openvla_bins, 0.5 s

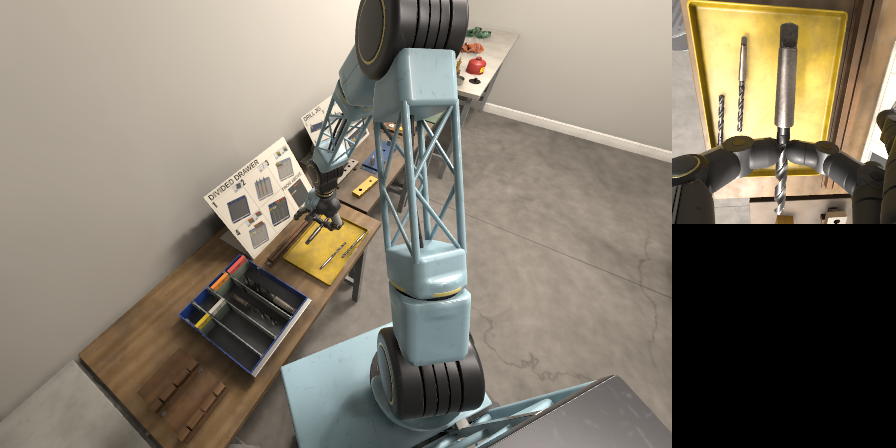R -48 0 1036, -6 58 82, -84 -47 27, 4, tips 0 -16 157, 30 100 175, 0 11 160, -30 99 175. Camera 942, 0 -63 -78

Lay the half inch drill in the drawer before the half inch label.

88 170 90 139 180 169 0 128 128 128 128 127 128 128 128 128 128 128 128
